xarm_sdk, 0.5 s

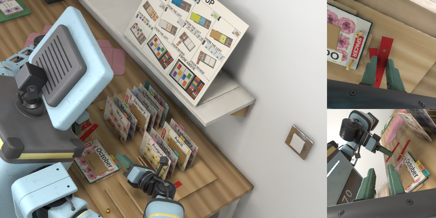R 369 -136 147, -12 99 -12, 71 1 -71, 24. L 323 119 60, 1 -1 -100, -17 99 -1, 19. Base. Camera -156 -919 1380, 45 53 -72, 82 -56 10
right.set_servo_cartesian([368.6, -136.1, 146.7, -99.3, -44.3, 13.7])
right.set_gripper_position(187)
left.set_servo_cartesian([322.7, 119.0, 60.2, -179.6, 0.3, -170.4])
left.set_gripper_position(144)
base.move(0.0, 0.0, 0.0)

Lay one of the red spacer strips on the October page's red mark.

right.set_servo_cartesian([368.8, -136.3, 147.0, -99.4, -44.3, 13.7])
left.set_servo_cartesian([326.4, 101.7, 72.4, -179.7, 0.3, -179.5])
left.set_gripper_position(2)
base.move(-0.1, 0.1, 0.0)
